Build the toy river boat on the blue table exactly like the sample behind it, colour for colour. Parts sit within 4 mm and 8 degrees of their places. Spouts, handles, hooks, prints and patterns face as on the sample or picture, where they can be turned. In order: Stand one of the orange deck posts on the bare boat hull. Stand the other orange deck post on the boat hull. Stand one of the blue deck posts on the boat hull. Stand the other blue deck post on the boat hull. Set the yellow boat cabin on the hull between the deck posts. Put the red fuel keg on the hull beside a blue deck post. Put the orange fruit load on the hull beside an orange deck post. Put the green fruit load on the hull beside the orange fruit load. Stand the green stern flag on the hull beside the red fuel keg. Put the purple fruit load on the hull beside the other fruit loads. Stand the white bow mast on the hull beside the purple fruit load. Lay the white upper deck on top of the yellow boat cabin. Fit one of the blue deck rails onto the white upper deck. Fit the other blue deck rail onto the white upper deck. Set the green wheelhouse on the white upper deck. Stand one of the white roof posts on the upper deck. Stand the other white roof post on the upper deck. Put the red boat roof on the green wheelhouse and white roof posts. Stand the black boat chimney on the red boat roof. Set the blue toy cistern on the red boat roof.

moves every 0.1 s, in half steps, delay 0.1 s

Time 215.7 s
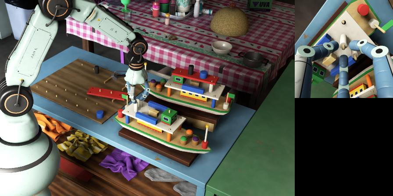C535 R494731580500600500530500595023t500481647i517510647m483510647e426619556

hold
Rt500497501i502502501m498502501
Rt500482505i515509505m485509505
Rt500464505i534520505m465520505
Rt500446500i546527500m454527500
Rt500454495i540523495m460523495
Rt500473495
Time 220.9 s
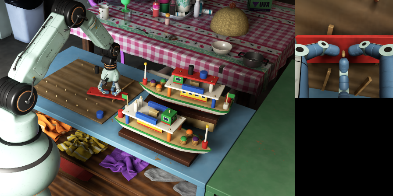C535 R461772648500600501429499571018t500483632i515509633m485509632e428647598

R500506500
R500504500
R500500500
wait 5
Rt500505500i496498500m504498500
hold
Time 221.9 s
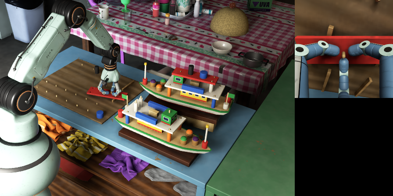C535 R461773648500600501429499571018t500483632i515508633m485509632e428647599

Rt500505500i496497500m504498500
Rt500504500i496497500m504498500
Rt500504500i496497500m504498500
Rt500504500i496498500m504497500
Rt500499500i495498500m502499500
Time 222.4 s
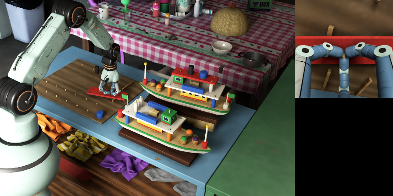C535 R461773648500600501429499571004t500490633i509505633m491506633e428647599

Rt500501499i498499499m502499499
Rt500503497i496498496m504497496
Rt500507496i494497494m507496494
Ri493496494m508495494
hold
hold
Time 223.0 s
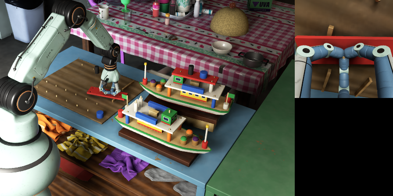C535 R461773648500600501429499571001t500492632i507504632m492505632e428647599

R501480498
R503456497
R508434491
R513420482499502502500
R517408475
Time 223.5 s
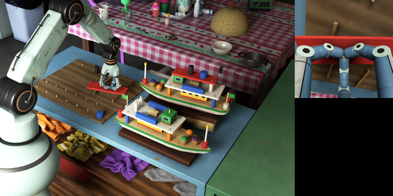C535 R462762646500600501429499571001t500492632i507504632m492505632e426642595

R519402472500504500500
R521402470500504500500
R525404469
R533416457499504502500
R542430443499508502500
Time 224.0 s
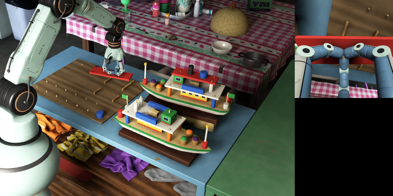C535 R468736638500600501431499573001t500492632i507504632m492505632e422629582

R549452432498508499500
R556468421498508499500
R559480418499508502500
R561484418499508502500
R561486418498508499500
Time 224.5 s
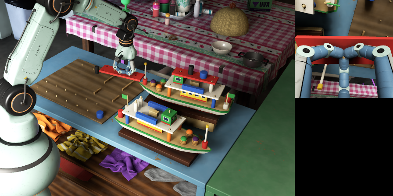C535 R483725617499600501437499578001t500492632i507504632m492505632e423623570

R560488417498510499500
R561490415498510499500
R560494417498508499500
R560498417498508499500
R561502415498510499500
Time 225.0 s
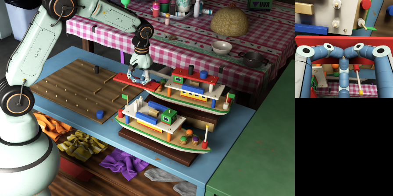C535 R500722594500600501444499583001t500492632i507504632m492505632e429622562

R559506418500508500500
R556512421500508500500
R551514430497508500500
R543518442497506500500
R527522463498504499500
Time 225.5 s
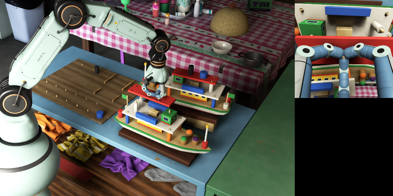C535 R516725573499600500451499587001t500492632i507504632m492505632e439627555

R513526479
R504518493
hold
hold
hold
hold
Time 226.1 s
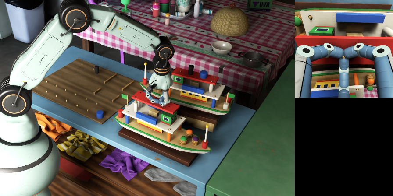C535 R518729569500600500452500588001t500492632i507504632m492505632e442629553

R499504502
R499506502
R500506500
R500506500
R500508500
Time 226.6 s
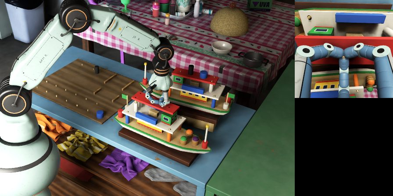C535 R518731569500600500452500588001t500492632i507504632m492505632e443629553

R500510500
R500510500
R500510500
R502510501
R502508501
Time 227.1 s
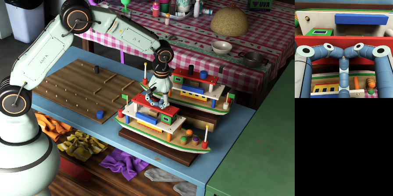C535 R518733569500600500452500588001t500492632i507504632m492505632e444630554

R500508500
R498508499
hold
R500500500
hold
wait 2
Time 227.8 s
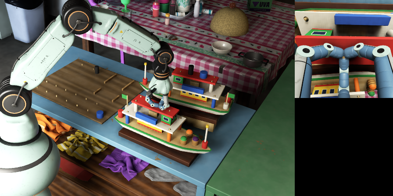C535 R518735569500600500452500588002t500491632i508504632m492505632e444631554

Ri494496496
hold
Rt500504497i495496496m506495495
Rt500502498i498499498m503498498
Rt500499500i500501500m499500500
Rt500497500i502502500m498502500
Rt500495500i504502500m496503500
Rt500490500i509505500m491505500
Rm491505500
Rm494503501
Rt500498501m498501501
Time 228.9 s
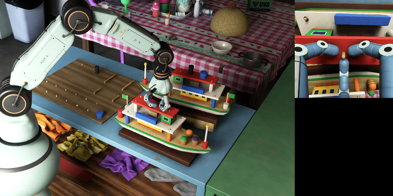C535 R518735569500600500452500588021t500481632i516508632m483510632e444631554

hold
R500500500
R500488500
R500472500
R500470500m500499500
R500478500
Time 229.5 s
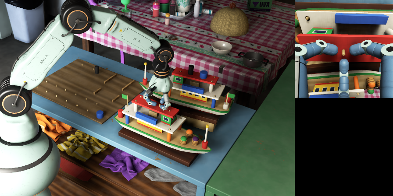C535 R518732569500600500452500588024t500480633i517509632m483510633e443630554

R500488500t500501500
hold
hold
hold
Rt500495504i504503505m496503504
Rt500479513i519511514m482511514
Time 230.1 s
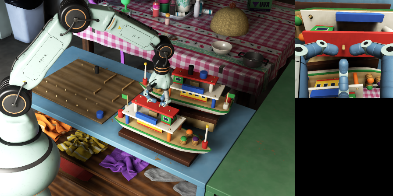C535 R518729569500600500452500588023t500481633i517509632m483510633e442629553

Rt500456516i538523516m462523516
Rt500450509i547527509m453527509
Rt500459501i534520502m466520502
Rt500477497i520512497m480512497
hold
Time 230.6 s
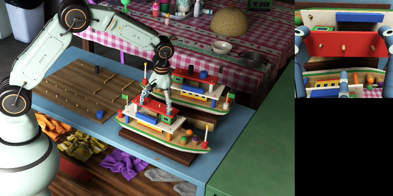C535 R518729569500600500452500588136t500424648i566538648m434538648e442629553

hold
R488488511
R473476524502500501500t500505500i496497499m504497499
R453472541t500513500i490494500m510494500
R437472554i490494500
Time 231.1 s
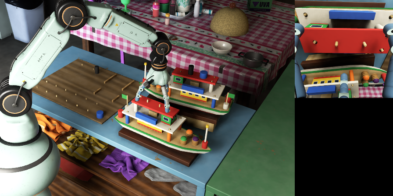C535 R514725573499600501452499588141t500421647i568539647m432539647e439627554

R425476564500502500500t500510500i490494500m509494500
R421482569t500506500i491494500m509495500
R422492573503500500500t500505500i491494500m509495500
R424500574t500505500i490495500m509495500
R424504574t500506500i490495500m509495500
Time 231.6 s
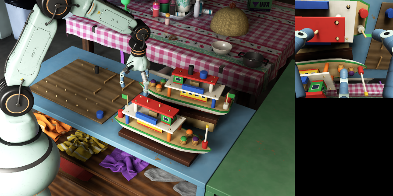C535 R493721591500600501453499588108t500436647i552530647m447531647e425619558

R425508576503502503500t500507500i490495500m509494500
R428516578t500508500i490494500m510494500
R433524579t500508500i490494500m510494500
R434528584503500500500t500508500i490494500m510494500
R439530585t500508500i489494500m511494500
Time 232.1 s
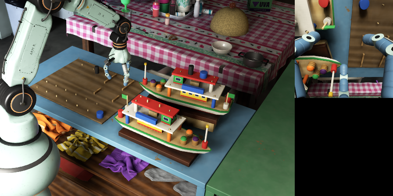C535 R474725613500600502454498589079t500447647i538522647m461522647e417618564

R440532586t500509500i489494500m511494500
R446532586503500503500t500512500i489493500m511494500
R450532590t500512500i495497500m507496500
R455532591503500500500t500513500i495497500m505497500
R455534594t500513500m504498500
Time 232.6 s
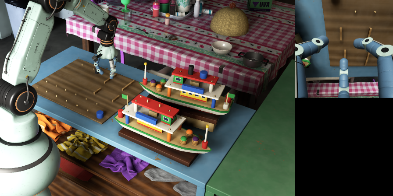C535 R458734637499600503454497589047t500463647i525514647m475515647e416622576

R458534593503502500500t500502499i495497498m505497498
R463536593504502501500t500505498i492495497m509495497
R466536596t500503499i498499499m503498499
R468536597503500500500t500508498i495497498m505497498
R472536595t500509498i493496497m507496497
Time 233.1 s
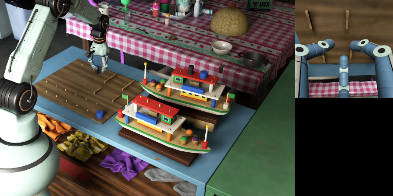C535 R447743663499600505455496589030t500473646i518510645m482510645e415633593

R475538598503500500500t500500501i504502501m496502501
R477538599
R478538598504502501500t500496502
R479538593
R484534582
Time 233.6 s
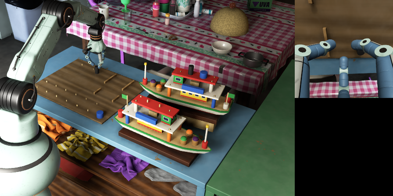C535 R440754690499600506455494589033t500475646i521512646m479512646e414653610

R486532570i501501501m499501501
R491528556504500498500
R494520537
R497510519
hold
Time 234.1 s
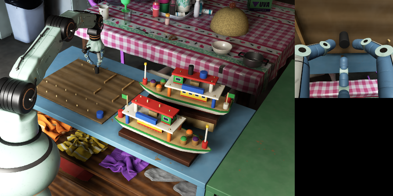C535 R437761705500600507455493589035t500474647i522513647m478513647e413674621

hold
hold
R498512499
R497526497
R498532499
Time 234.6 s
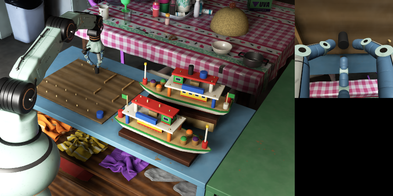C535 R436763705500600508455493589035t500474647i522513647m478513647e413675621

R500528500
R500524500
R500520500
R500514500
R500510500
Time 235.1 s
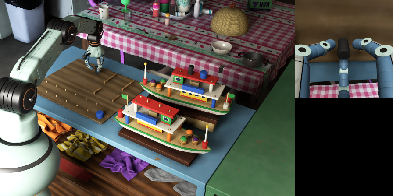C535 R436770705500600508455493589035t500474647i522513647m478513647e413679622

hold
hold
Rt500505500i495497500m505497500
hold
Rt500505500i495497500m505497500
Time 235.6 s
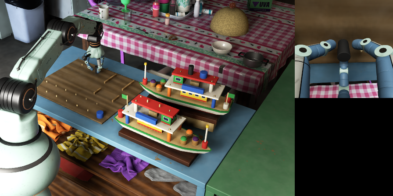C535 R436771705500600508455493589031t500477647i521512647m480512647e413679622

Rt500505500i495497500m505497500
Rt500505500i495497500m505497500
Rt500505500i495497500m505497500
Rt500501499i497498498m503498498
Rt500504498i493496496m507496496
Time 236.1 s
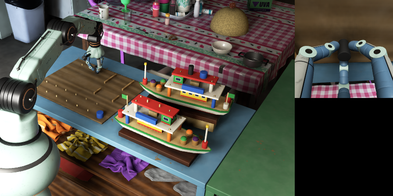C535 R436770705500600508455493589020t500482647i515509648m484509648e413679622

Rt500508496i490494494m511494494
Rt500509496i489494494m512493494
hold
hold
R503480497
R508460488
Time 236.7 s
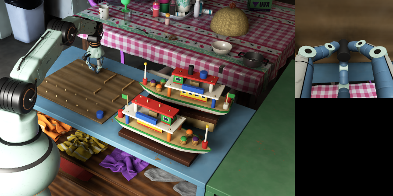C535 R436771705500600508455493589018t500483646i515508646m485508647e413679622

R522448463
R536446438
R546446423
R549450418497500500500
R551450415
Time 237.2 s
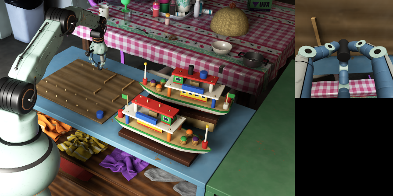C535 R443758694500600508455492589018t500483646i515508646m485508647e416661614

R550452416
R550454416
R551454415
R553454413
R551454415
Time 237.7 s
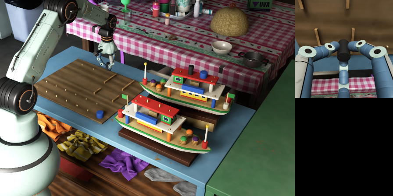C535 R458745670500600508455493589018t500483646i515508646m485508647e421642598

R551456417
R553458416
R553458413
R553456413
R553458413498498499500
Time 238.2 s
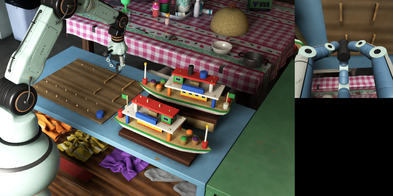C535 R472733646500600508455493589018t500483646i515508646m485508647e423630583

R553462413
R553464413
R554468412
R555478410
R556486406
